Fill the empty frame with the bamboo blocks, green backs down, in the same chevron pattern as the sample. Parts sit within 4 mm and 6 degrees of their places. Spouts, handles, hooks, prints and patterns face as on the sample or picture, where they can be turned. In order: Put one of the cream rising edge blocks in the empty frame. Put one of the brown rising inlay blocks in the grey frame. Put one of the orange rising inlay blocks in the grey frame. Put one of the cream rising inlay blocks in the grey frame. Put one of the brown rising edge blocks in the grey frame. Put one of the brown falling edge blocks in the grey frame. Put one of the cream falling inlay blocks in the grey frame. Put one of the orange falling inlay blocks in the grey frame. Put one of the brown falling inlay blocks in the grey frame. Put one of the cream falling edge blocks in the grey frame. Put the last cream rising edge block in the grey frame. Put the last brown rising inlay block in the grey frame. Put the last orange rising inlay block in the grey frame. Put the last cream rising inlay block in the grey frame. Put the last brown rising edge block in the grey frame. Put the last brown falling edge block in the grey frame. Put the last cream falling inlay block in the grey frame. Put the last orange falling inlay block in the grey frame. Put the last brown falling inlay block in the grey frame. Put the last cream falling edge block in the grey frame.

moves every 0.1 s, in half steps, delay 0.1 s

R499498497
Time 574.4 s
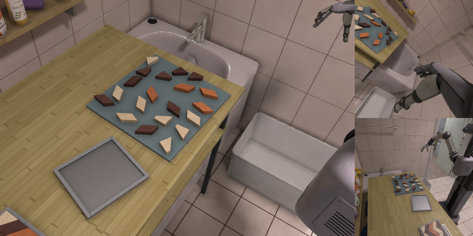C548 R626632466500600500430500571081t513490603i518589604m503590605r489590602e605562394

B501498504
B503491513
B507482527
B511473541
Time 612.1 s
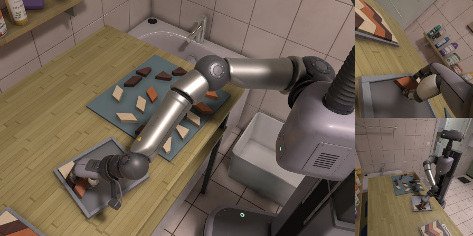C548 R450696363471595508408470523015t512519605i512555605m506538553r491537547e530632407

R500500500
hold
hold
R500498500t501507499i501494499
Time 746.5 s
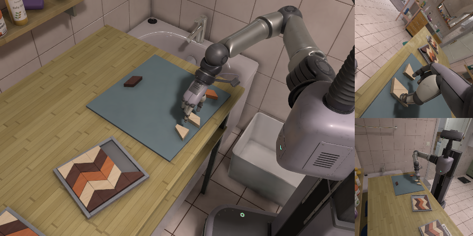C548 R526691427499600499436499423033t512508604i512571605m505536562r492534555e600639488

hold
hold
R500500500
hold
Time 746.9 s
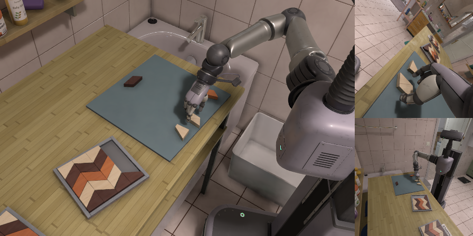C548 R528693429500600500436500423033t512508604i512571605m505536562r492534555e603640488

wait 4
R499498497
hold
hold
R498510499502498501500t500506500i500495500
R496520501
R497524501i500495500
R498522499t500504500i500495500
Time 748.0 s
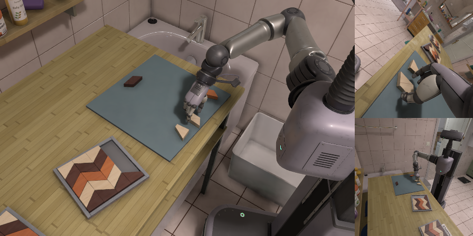C548 R527695429500600500437500422027t512513604i512567605m505536562r492534555e602640488

Rt500504500i500495500
Ri500495500
Rt500504500i500495500
Rt500504500i500495500
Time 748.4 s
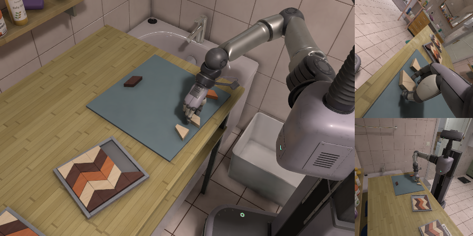C548 R527697429500600500437500422020t512516604i512561605m505536562r492534555e601640488

Rt500504500i500495500
R498498499t500504500i500494500
R498488499t500501500i500497500
R499478497t501506499i501493498m500500499r500500499
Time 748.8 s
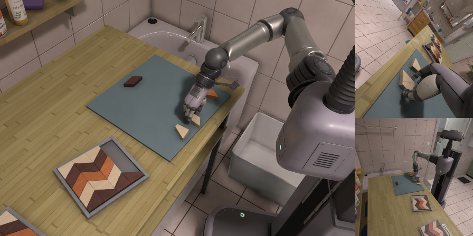C548 R527697429500600500437500422016t512519605i512558606m505536562r492534555e601640488

R497464495500498500500t501510498i502489497m500500497r500500497
R495456490500496500500t501512497
R485454482497492501500t501513497i502489497m500500497
R472458470495486503500m500500497r500500498
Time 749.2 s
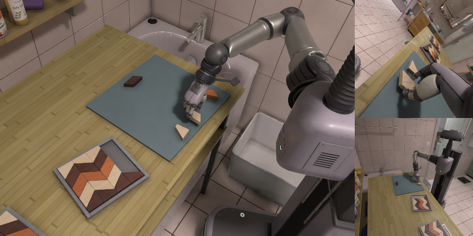C548 R527692429500600500438500422014t513520604i513556605m505536560r492534553e601639488

R454468454492478504500i501488497r500500498
R440478439492472506500m500500497r500500498e404476490
R426488424489464507500
R417494412487460508500m500500498r500500498
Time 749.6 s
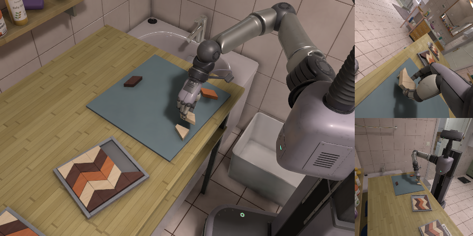C548 R520687422498600497447496415014t513520604i513556605m505537556r492534550e593636487

R411498406485456508500m500500498
R407500403483454507500
R406500400481454507500m500501498r500501499
R404500400482454505500
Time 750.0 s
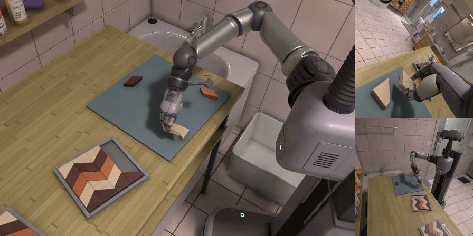C548 R505687407497599487471487405014t513520604i512556605m505537554r492534549e568634480

R404500400482454505500
R405500402482454505500r500501499
R412502409482458503500
R420504415484462503500e408550395
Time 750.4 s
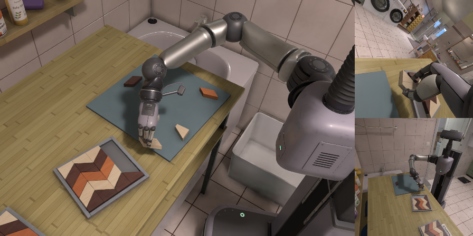C548 R492687394499598479492479403015t513520604i512556605m505538553r492535548e553637470

R435512429487468502500
R449520444489474501500
R465524459492482499500
R477522474
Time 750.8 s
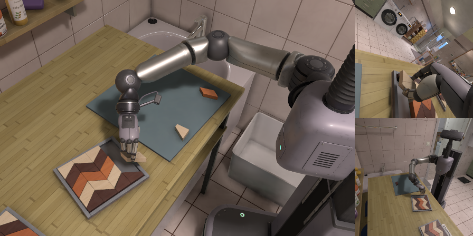C548 R481690382503596472510471405015t513520604i512556605m505538553r492536547e538645452

R488514484497494501500
R494506492
hold
hold
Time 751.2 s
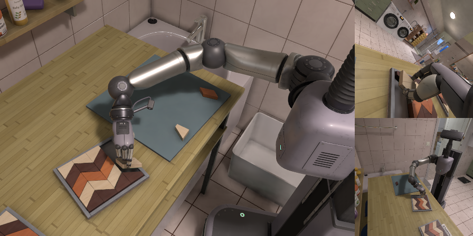C548 R479692380504595470512470405015t513520604i512556605m505538553r492536547e537647448

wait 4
R503498499
hold
hold
R503498499
hold
hold
R501508498
R501514498499500502500
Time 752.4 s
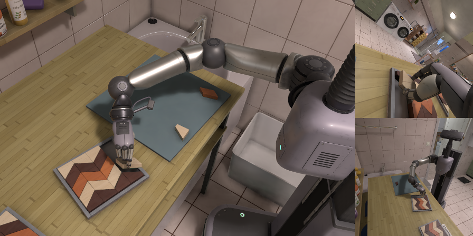C548 R480692380504595471512470405015t513520604i512556605m505538553r492536547e537647448

R499516497
R497512497
R497508497
R499508497
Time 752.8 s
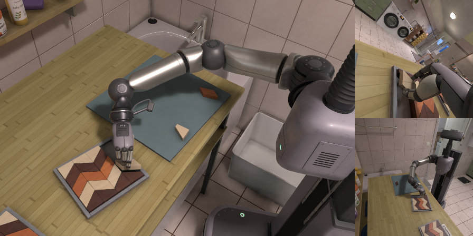C548 R479694380503595470512470405015t513520604i512556605m505538553r492536547e537648448

R501510498
R503514499
R503512497
R506508496
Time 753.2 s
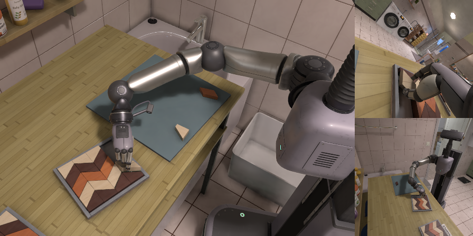C548 R479696380503595470513470405015t513520604i512556605m505538553r492536547e537649447

R506504494
R504502495
hold
hold
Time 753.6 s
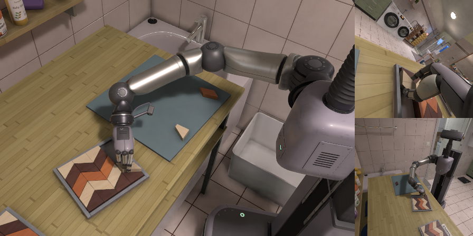C548 R479697380503595470513470405015t513520604i512556605m505538553r492536547e537649447

hold
Rt500509498i501491498
R503498497t500503499i500497499
R503496497t500499500i500501500
R503494497t500498500i500502500
R501488498t500497500i500503500
R502482501t500496500i500504500
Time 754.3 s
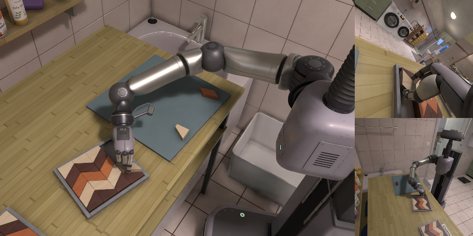C548 R479697379503595470513470405018t512518604i512558606m505538553r492536547e537649447

R503472503t500492500i500510500m500499504r500499504
R508462509t500494500m500499506
R519456521502502501500m500499507r500499505
R531456535504504499500m500500505r500499504
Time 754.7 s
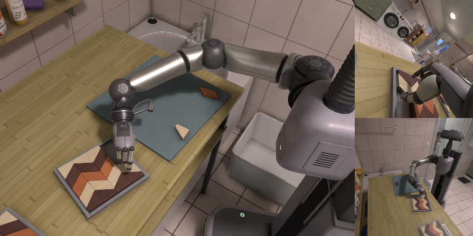C548 R480693380503595470513470405029t512511604i512568606m505536557r492535551e537647448

R547464557506508500500m500500503r500499504
R562472575508510501500m500500502
R577482594510514501500e582478604
R588490606513514500500
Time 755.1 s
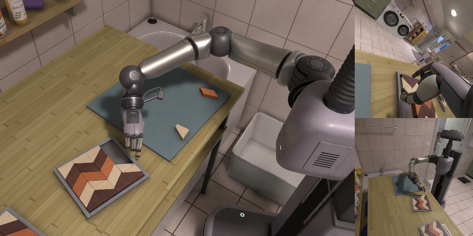C548 R486687389502596473509473404030t512510604i512569605m505536562r492533555e542643458

R595496615513516500500
R599498616513516498500
R599498618513516498500
R599498618513516498500
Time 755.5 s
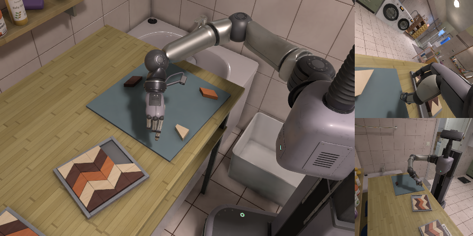C548 R502687409499598480499480402030t512510604i512569605m505536562r492533555e563639477

R597496617515516499500
R599498618513516498500
R599498618513516498500
R599500618513518498500
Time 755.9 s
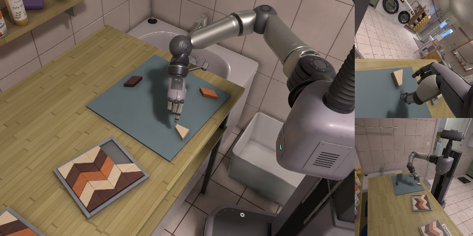C548 R515687425498599487492487401030t512510604i512569605m505536562r492533555e578637484

R597502617514518496500
R595506617514516496500
R589512609514516496500
R581518600512514495500
